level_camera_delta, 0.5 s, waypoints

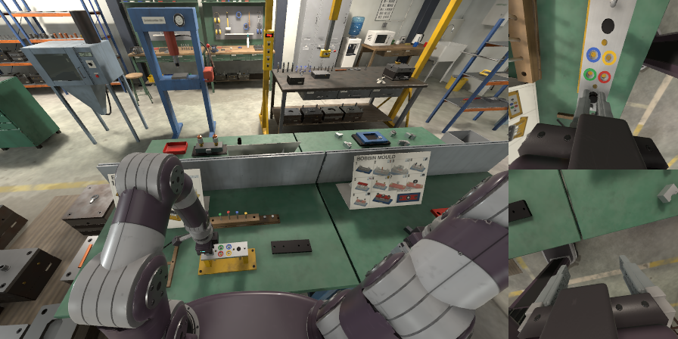R 492 602 224, 0 100 0, 100 0 2, 94. L -175 721 298, 1 100 1, 9 1 -100, 16. Base. Camera 860, 0 69 72, 100 0 0

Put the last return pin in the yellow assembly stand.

R500500500500500500500 L499504499500500501484 B500500500
